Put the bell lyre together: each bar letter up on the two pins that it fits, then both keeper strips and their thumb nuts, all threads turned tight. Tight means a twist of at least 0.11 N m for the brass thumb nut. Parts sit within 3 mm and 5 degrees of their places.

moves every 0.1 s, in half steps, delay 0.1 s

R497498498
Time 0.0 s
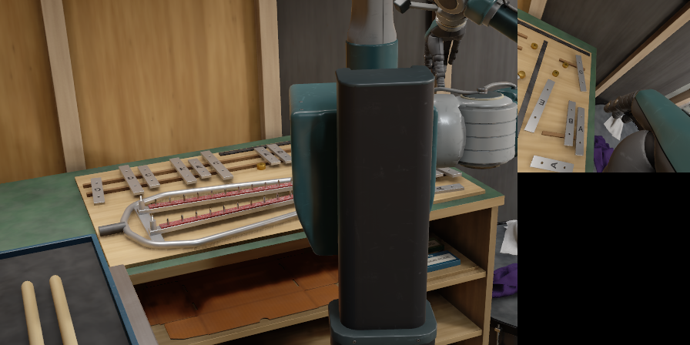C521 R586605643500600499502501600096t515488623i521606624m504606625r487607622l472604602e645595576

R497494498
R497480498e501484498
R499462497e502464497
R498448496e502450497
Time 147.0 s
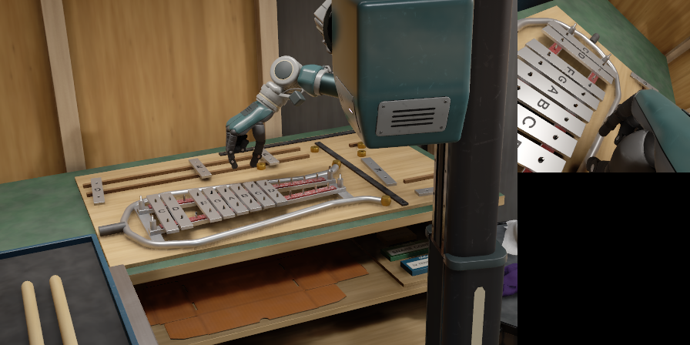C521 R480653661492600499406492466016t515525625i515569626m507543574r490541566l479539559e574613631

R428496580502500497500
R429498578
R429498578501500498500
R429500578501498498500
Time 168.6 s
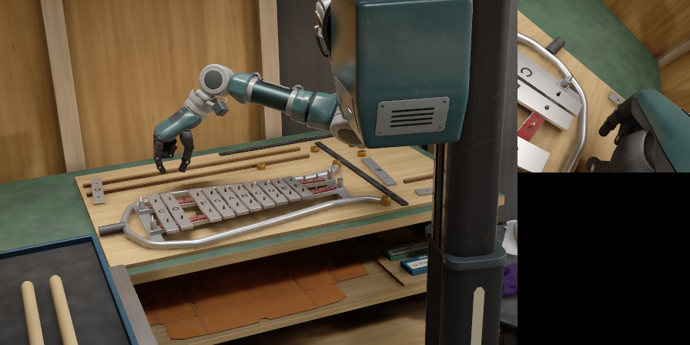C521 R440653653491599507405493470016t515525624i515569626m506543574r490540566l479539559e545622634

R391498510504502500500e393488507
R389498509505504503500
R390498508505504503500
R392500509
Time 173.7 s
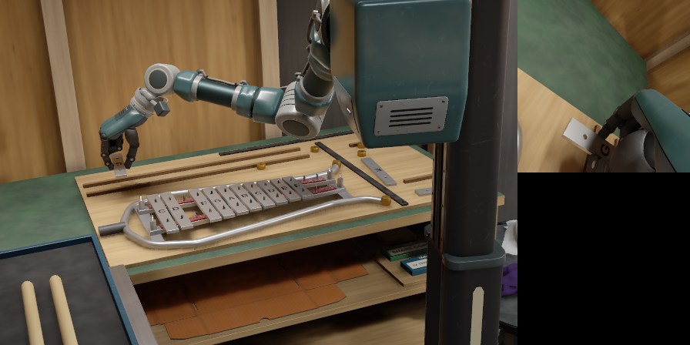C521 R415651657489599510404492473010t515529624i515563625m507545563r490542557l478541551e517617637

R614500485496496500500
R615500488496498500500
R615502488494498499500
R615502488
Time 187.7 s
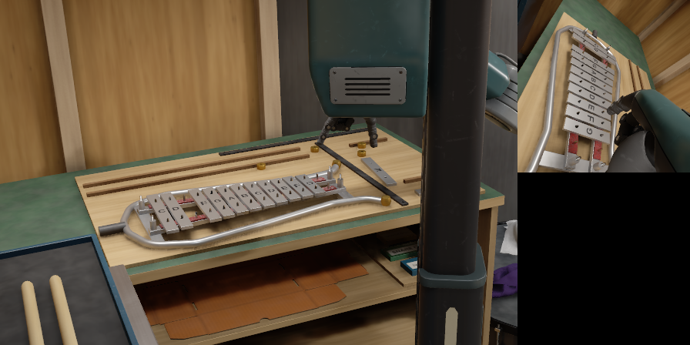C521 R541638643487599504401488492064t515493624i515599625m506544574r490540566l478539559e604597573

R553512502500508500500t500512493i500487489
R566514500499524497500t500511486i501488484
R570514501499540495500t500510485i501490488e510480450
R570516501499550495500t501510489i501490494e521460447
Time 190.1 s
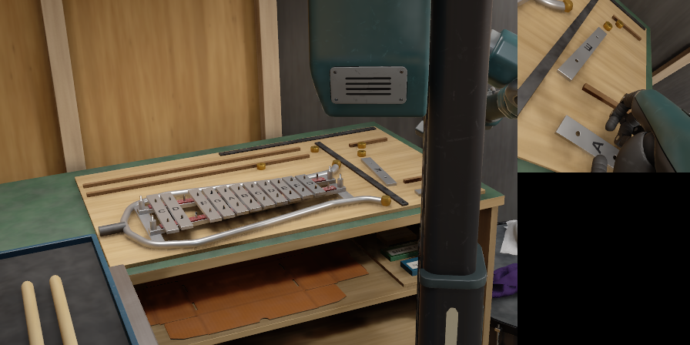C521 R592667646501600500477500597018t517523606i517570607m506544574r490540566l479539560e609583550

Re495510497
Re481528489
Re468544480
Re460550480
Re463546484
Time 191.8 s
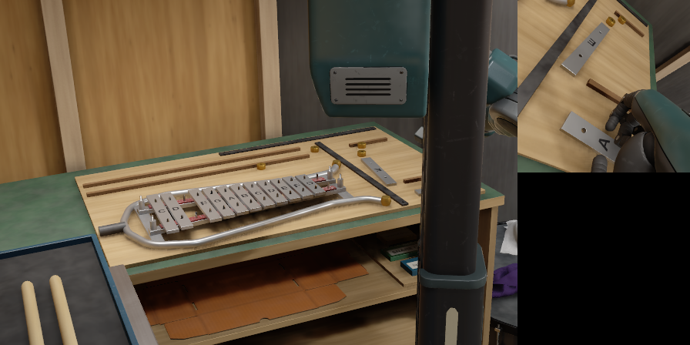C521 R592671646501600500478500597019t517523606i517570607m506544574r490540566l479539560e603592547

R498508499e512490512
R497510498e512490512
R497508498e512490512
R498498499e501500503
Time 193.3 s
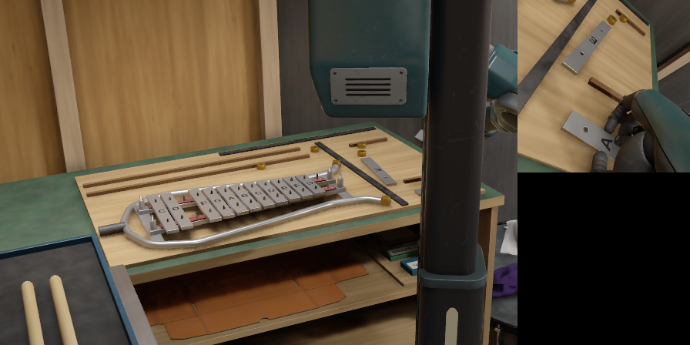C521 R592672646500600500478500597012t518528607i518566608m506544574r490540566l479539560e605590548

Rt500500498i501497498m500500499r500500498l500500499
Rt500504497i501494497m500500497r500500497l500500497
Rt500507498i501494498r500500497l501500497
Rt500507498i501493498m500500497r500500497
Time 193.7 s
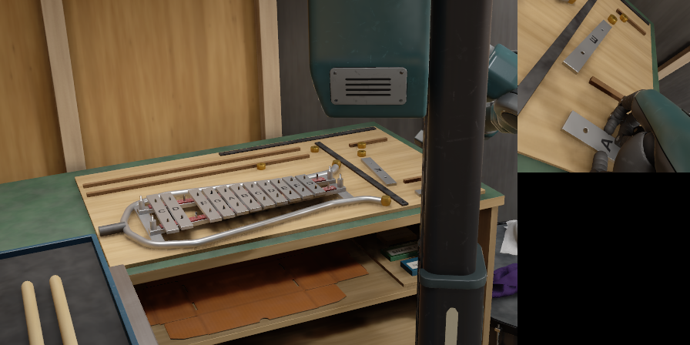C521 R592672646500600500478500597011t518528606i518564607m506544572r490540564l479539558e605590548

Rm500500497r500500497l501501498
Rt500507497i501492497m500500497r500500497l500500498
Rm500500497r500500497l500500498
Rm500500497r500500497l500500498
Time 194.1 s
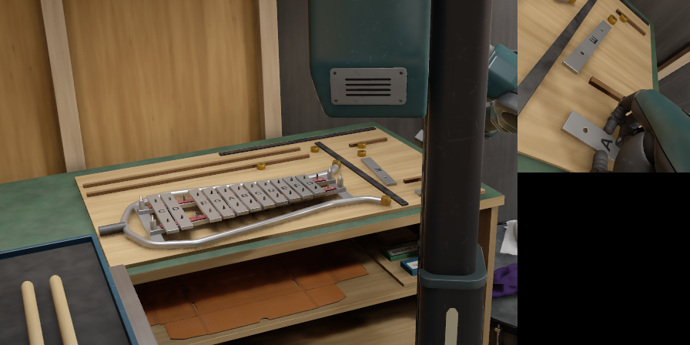C521 R592672646500600500478500597011t517528606i518564607m506544569r490540561l479540555e605590548

R498496499
R498482499m500500497r500501498l500501498e517476506
R497464498e527458505
R494440499500506500500e528450501
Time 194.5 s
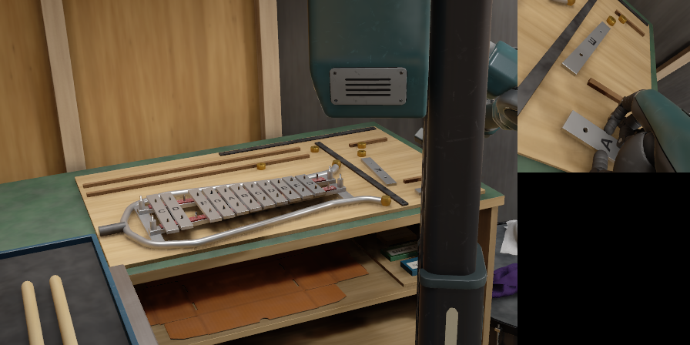C521 R592670646501600500478500597011t517529606i518564608m506544565r490540558l479540552e606589548

R479432499500516500500m500501498r499501499l500501499e508476486
R452436501500534500500e481518477
R426454502500550500500e460556480
R412472505500562500500r500501499e453574500
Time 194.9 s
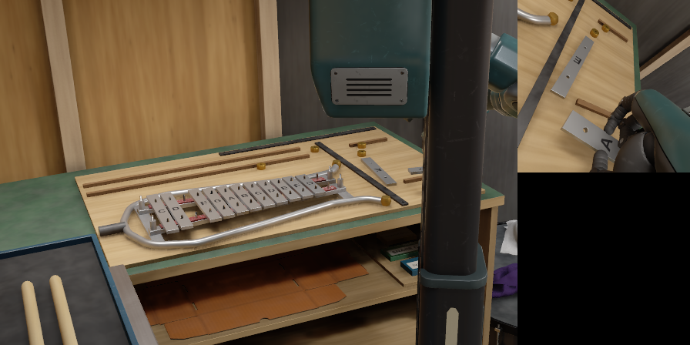C521 R584657646500600499498501600011t517529606i518564608m506545563r490541557l478542551e605588544

R409490508500564500500e453578523
R406498508500564500500e457578547
R405500505498564499500e461572568
R405498505499564497500e462568589
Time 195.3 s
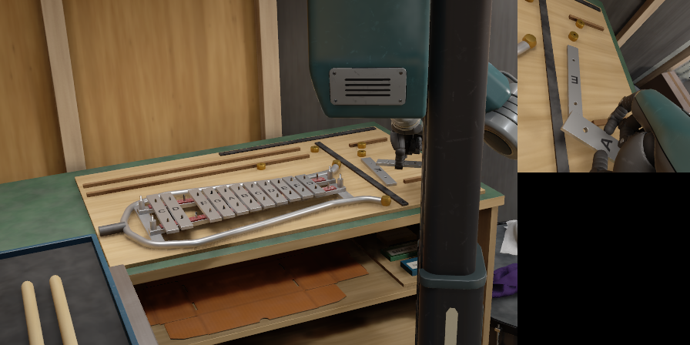C521 R568655647500600499536501593011t517529606i518564608m506545563r490542556l478542551e598599548

R404498507499564497500e459564606
R404500507498564499500e445564614
R405502505498564499500e413572599
R404500504498562499500e380578581
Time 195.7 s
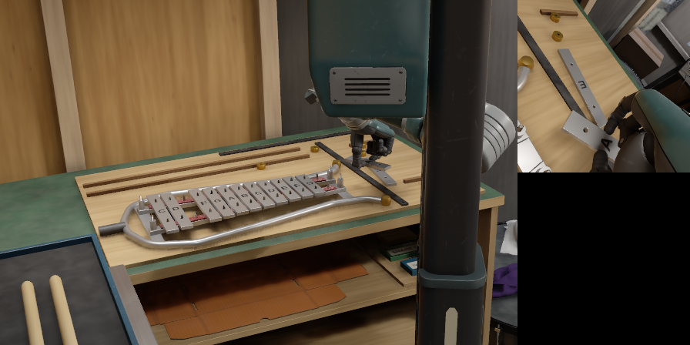C521 R550655649500600500573500568011t517529606i518564608m506545563r490542556l478542551e589612567

R404502504498558499500e346580549
R409512503498546499500e332566514
R423524500497530501500e349544490
R452530499e403522483
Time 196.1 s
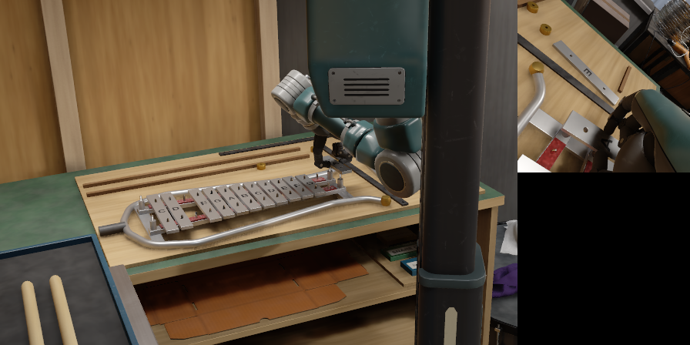C521 R532657650500600499593500537011t517529606i518564608m506545563r490542556l478542551e561627577

R479528499e456508487
R497518498500500500500
R501506498
hold
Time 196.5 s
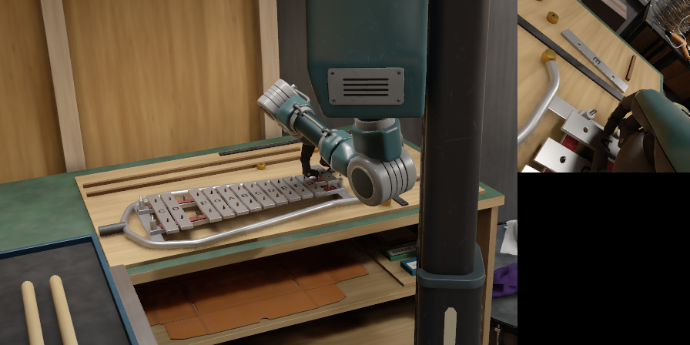C521 R528662650500600499594501534011t517529606i518564608m506545563r490542556l478542551e549630573

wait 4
R503498499
hold
hold
hold
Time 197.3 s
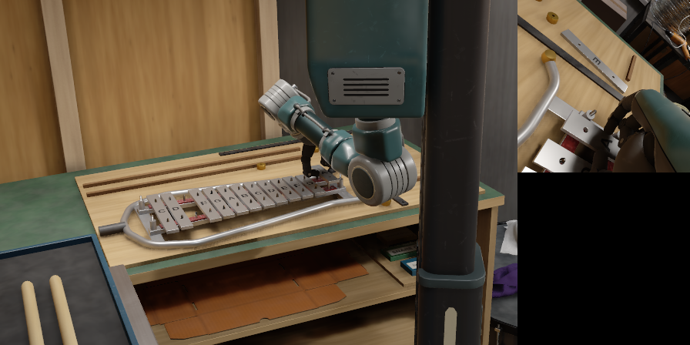C521 R528661650500600499594501534011t517529606i518564608m506545563r490542556l478542551e549630573

R497500498504498500500
R492500498509496501500
hold
hold
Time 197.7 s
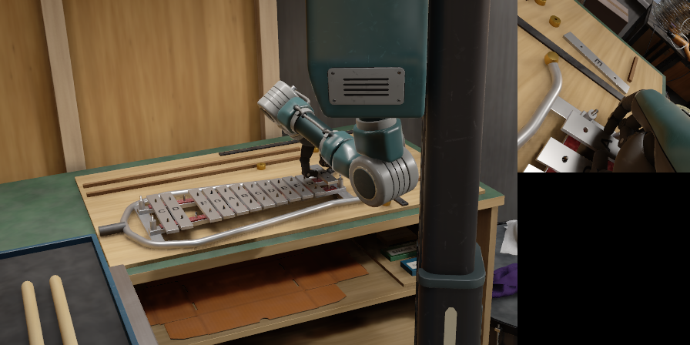C521 R527662650500600502593500536011t517529606i518564608m506545563r490542556l478542551e549630572

R500500500
hold
hold
R499500497502498501500
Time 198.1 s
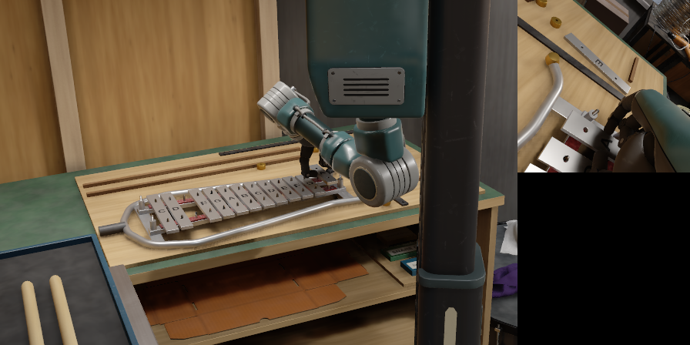C521 R527662651499600502593500536011t517529606i518564608m506545563r490542556l478542551e549630572

R501502498503498502500e515498502
R501504498e522496506
R501504498502500501500e520496513
R501506498e515498509
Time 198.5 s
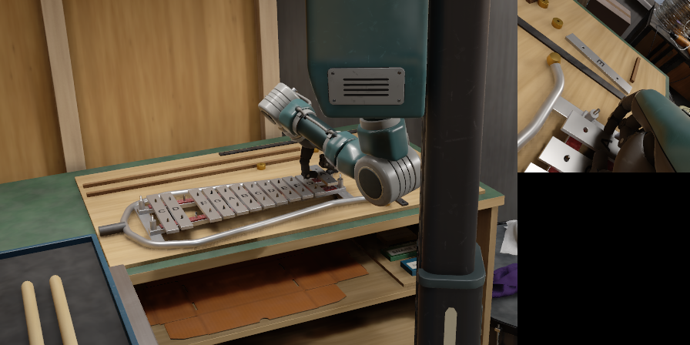C521 R527662651499600504593500537011t517529606i518564608m506545563r490542556l478542551e552629572

R501508498
R498508499
R499508497
R498506499
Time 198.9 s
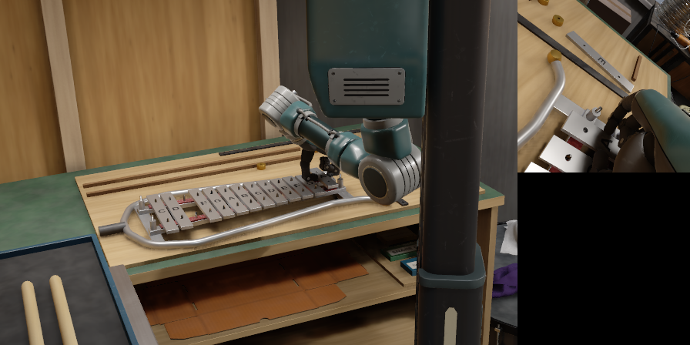C521 R527664651498600504593500537011t517529606i518565608m506545563r490542556l478542551e553629573

R500504500
hold
R499498497
Rt501506498i502491496r500501499
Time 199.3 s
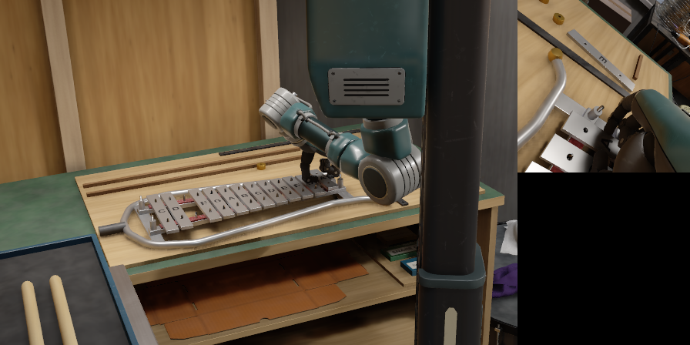C521 R527665651498600504593500537011t517529606i518564608m506545563r490542556l478542551e553629573

hold
hold
R500500500
hold
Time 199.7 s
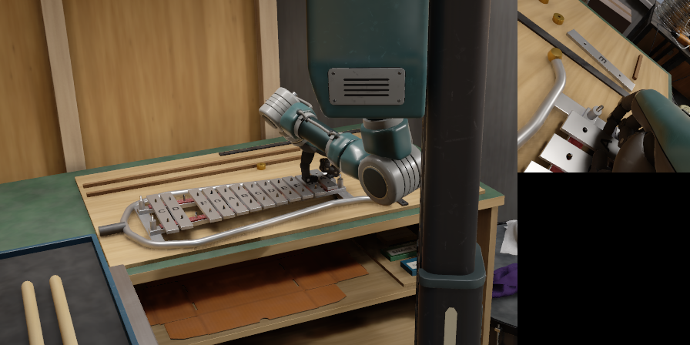C521 R527665650498600504593500537011t518529607i518564608m506545563r490543556l478542551e553629573

Rt500505498i501493497
Rt500502499i500497499
Rt500499500i500501500
hold
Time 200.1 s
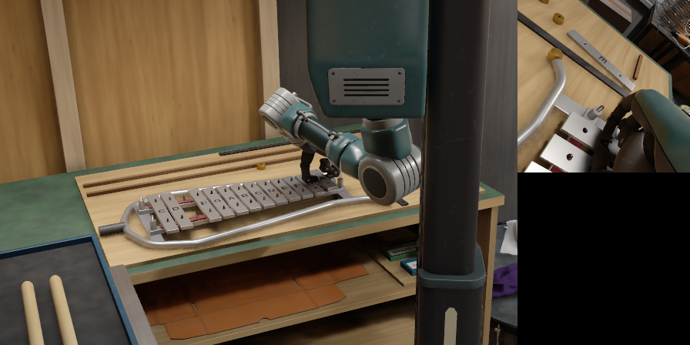C521 R527665651498600504593500537011t518528607i518564608m506545563r490543556l478542551e553629573

Rt500498500i500502500
Rt500497500i500504500m500500501r500500501
Rt500495500i500505500
Rl500500501
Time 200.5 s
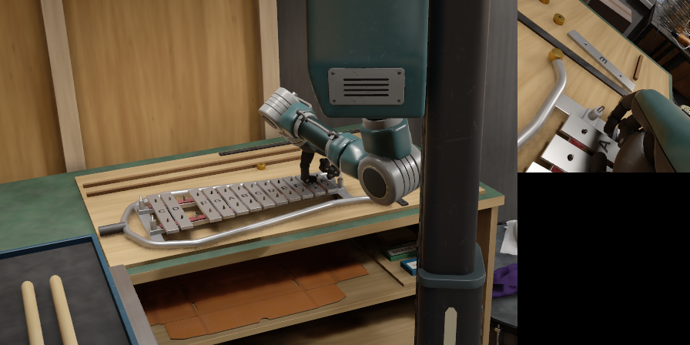C521 R527665651498600504593500537015t518526607i518567608m506545563r490543556l478542551e553629573

Rt499499500i499502500m500499505r500500503
Rm500498507r500500504l501498505
Rm500499507r500500504l500499503
hold
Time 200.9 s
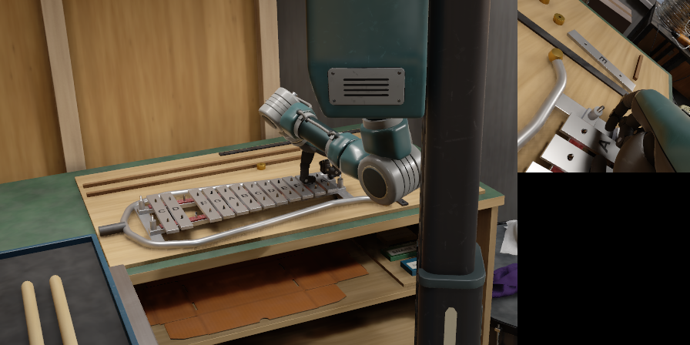C521 R527665651498600504593500537018t517524607i517570608m506543570r490543560l478540555e553629573

R499498497r500500502l500500502
R501486498
R503470499m500500501
R518458513499496502500m500500502r500499501l500500502
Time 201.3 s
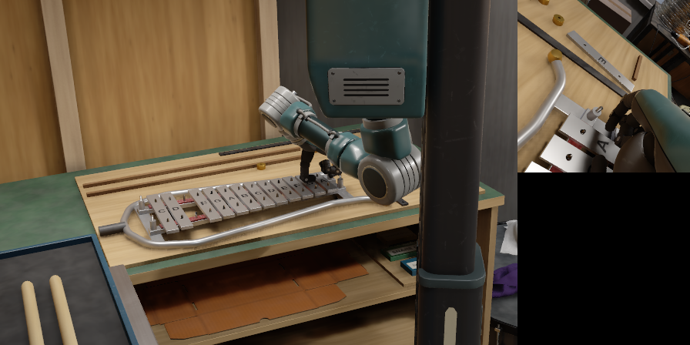C521 R527662651498600504593500537018t517524607i517570608m506543572r490543562l478540557e553629573

R539454528497492505500r500499502
R567466548493488507500
R586482559491482511500m500500501
R595496567488478512500r500499501e567476536
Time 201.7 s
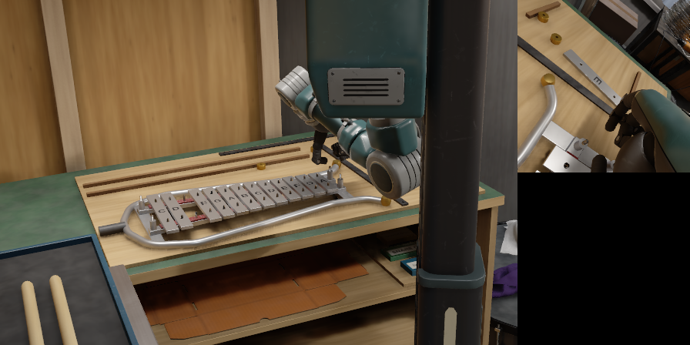C521 R536656658494600500590505543018t517524607i517570608m506543573r490542564l478540558e558628577

R595500567489476510500l501499501e568472539
R582516562492480509500r500499501
R563538546493484507500r500499501
R537548527495490504500
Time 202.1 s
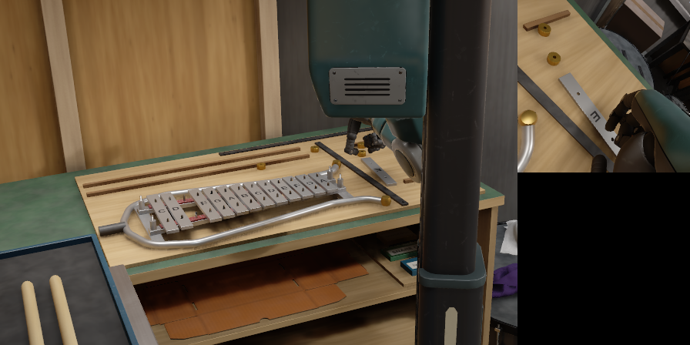C521 R554658671487599492582515555018t517524607i517570608m506543574r490540565l479539559e570623584

R515544509
R502528501
R498512496
hold
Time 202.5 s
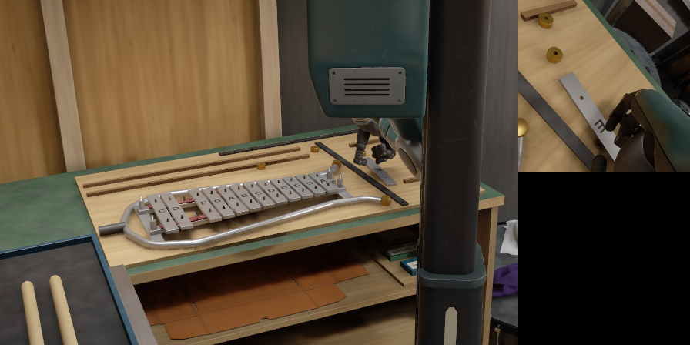C521 R557665673486598489580517557018t517524607i517570608m506543574r490540566l479539559e571622585

hold
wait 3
R497500498
hold
hold
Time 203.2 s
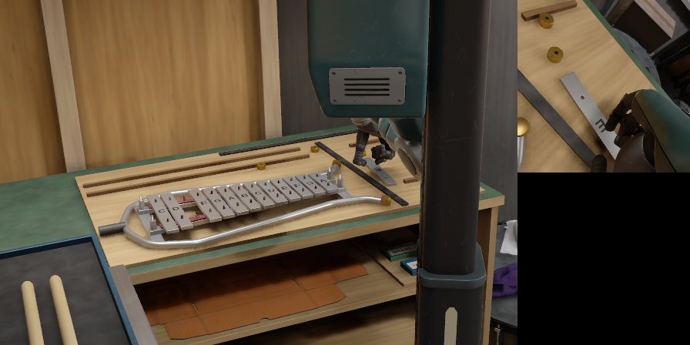C521 R557665673486599490580517557018t517524607i517570608m506543574r490540566l479539559e571623585

hold
R507494504500502500500
R513490510501506498500
R513492513504516493500
R507496507506528490500
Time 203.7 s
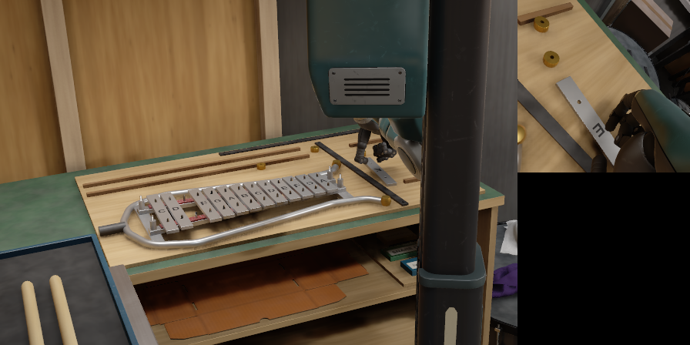C521 R559664675488599491583515553018t517524607i517570608m506543574r490540566l479539559e571623586

R502498504507534488500
R502498504508536486500
R504500505507534485500e473506526
R504504505504532486500
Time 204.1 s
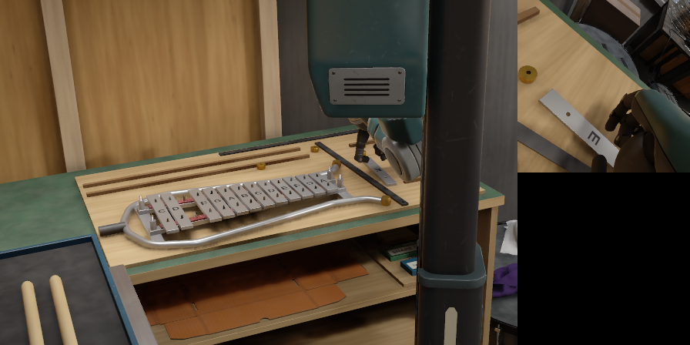C521 R560664676494600498594506535018t517524607i517570608m506543574r490540566l479539559e566624588

R505512503502524489500
R504518505501514494500
R503514502
hold
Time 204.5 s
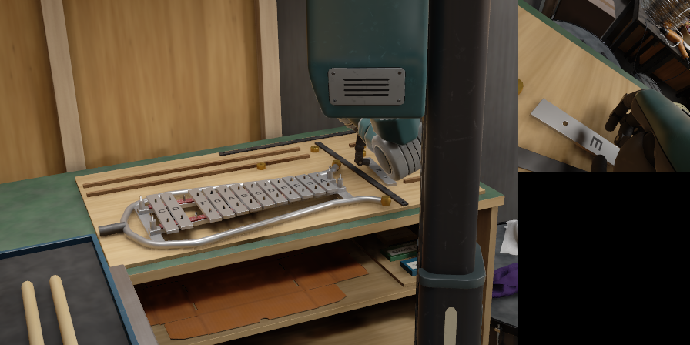C521 R561667677500600500598500521018t517524607i517570608m506543574r490540566l479539559e562625592

hold
hold
R501502498
R501506498
R501510498
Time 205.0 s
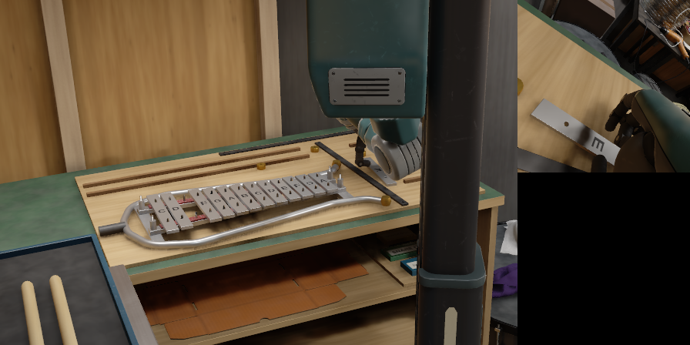C521 R562668678500600500598500521018t517524607i517570608m506543574r490540566l479539559e561625592

R500512500
R500510500
R498508499
R499508497
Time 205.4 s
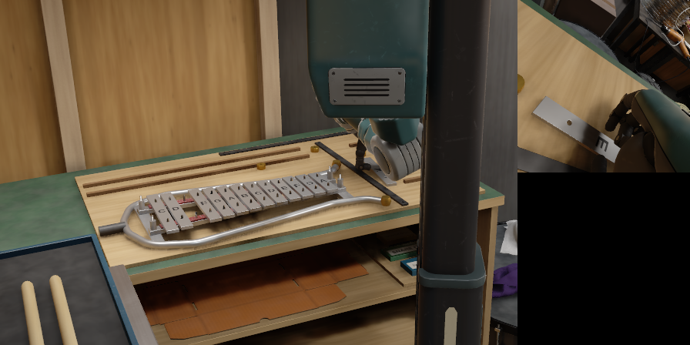C521 R562670678500600500598500521018t517524607i517570608m506543574r490540566l479539559e561625592

R499510497
R499510497
R498508499
R499498497
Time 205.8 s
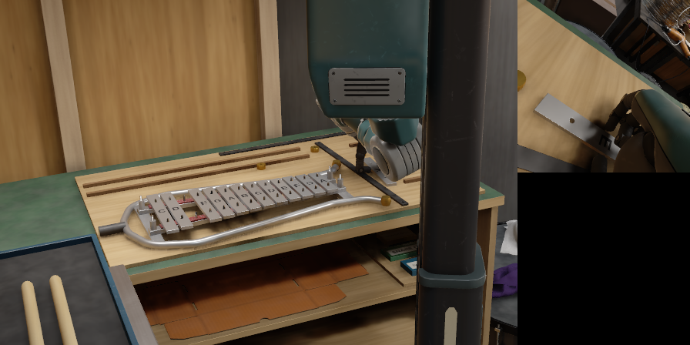C521 R562672678500600500598500521018t517524606i517570608m506543574r490540566l479539559e561625592

hold
hold
hold
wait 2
R500492500
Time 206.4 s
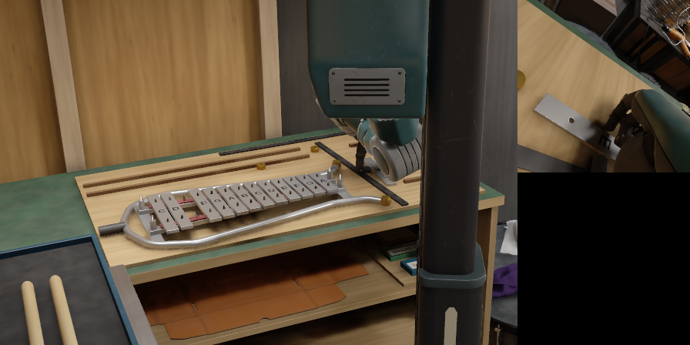C521 R562671678500600500598500521018t517524607i517570608m506543574r490540566l479539559e561625592

R500484500
R498478499
R499480497
hold
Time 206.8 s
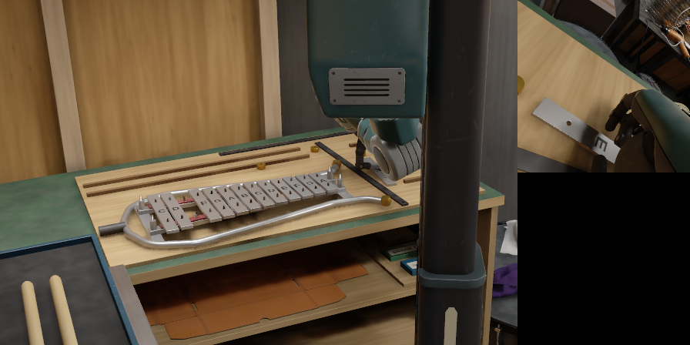C521 R562668678500600500598500521018t517524607i517570608m506543574r490540566l479539559e561625592

R501494498
hold
hold
R498500496501496503500
R494498494500488504500
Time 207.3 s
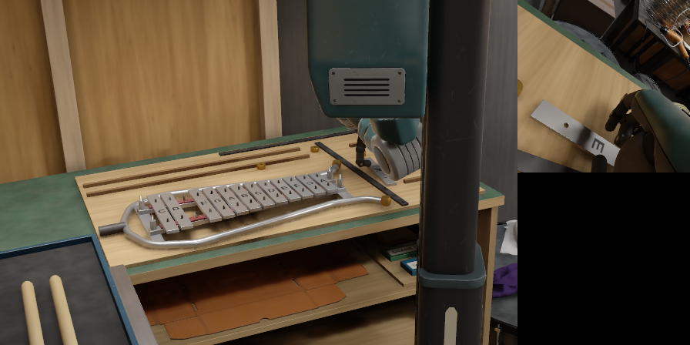C521 R562667678500600500598500521018t517524607i517570608m506543574r490540566l479539559e561625592

R492498490498482508500
R492498490496478507500
R492498490496478507500
R492498490496478510500
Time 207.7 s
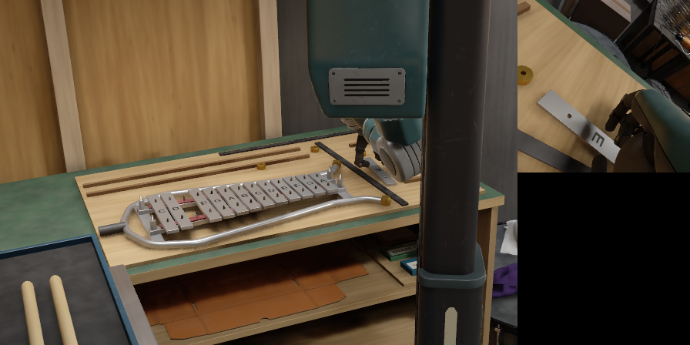C521 R560667676495600497593505535018t517524607i517570608m506543574r490540566l479539559e564625589

R491498492496478510500
R492498490496478510500
R491498492498478508500
R492498490498480508500
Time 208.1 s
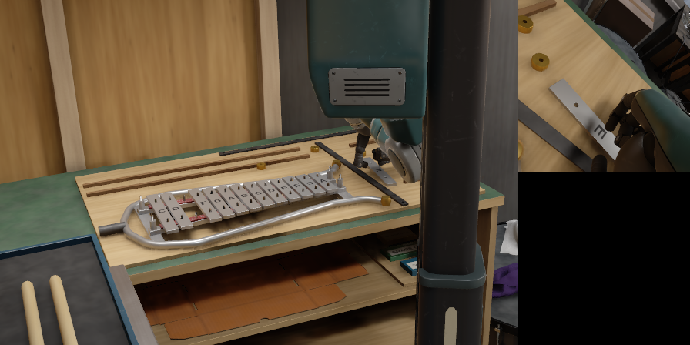C521 R558667674489599493586513549018t517524607i517570608m506543574r490540566l479539559e568624586

R491498492496480507500
R493500493496484507500
hold
R499504497
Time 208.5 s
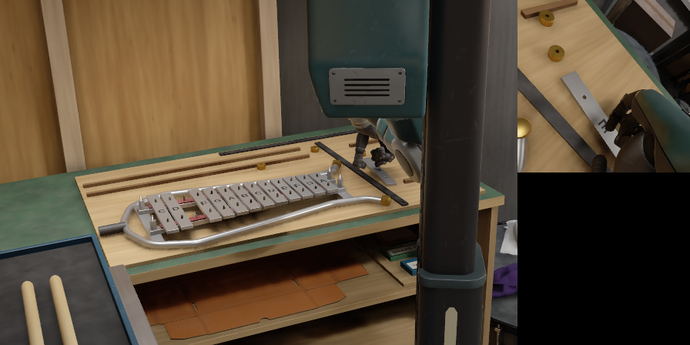C521 R557667673486599490580517557018t517524607i517570608m506543574r490540566l479539559e570623585

R498506499
R498510499
R498508499
R499510497
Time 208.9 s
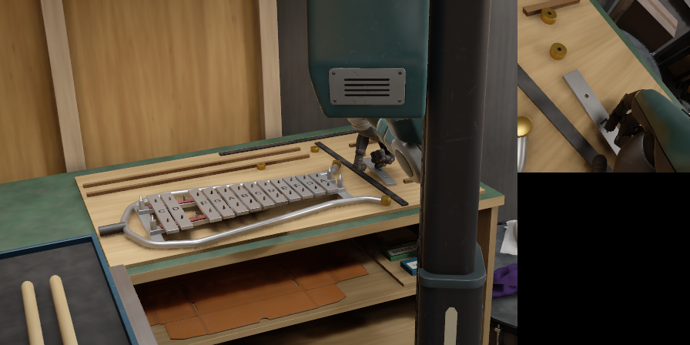C521 R557669673486599490580517557018t517524607i517570608m506543574r490540566l479539559e570623584

R499508497
R499506497e505498503
R498498499e500500504
hold
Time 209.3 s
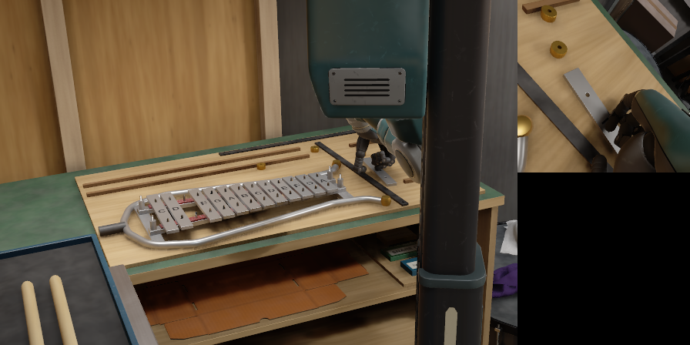C521 R557669673486599490580517557018t517524607i517570607m506543574r490540566l479539559e570623584

hold
R499500497
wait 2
R499502497
R499504497
R503504502
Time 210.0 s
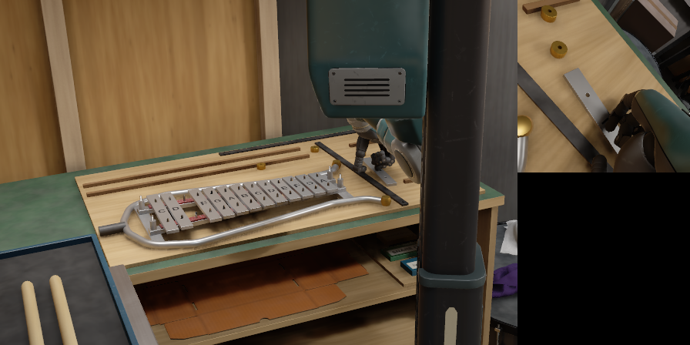C521 R557669673486599490580517557018t517524607i517570607m506543574r490540566l479539559e570624584

R509504505
R515502509
R520502513
R520502513i499503502
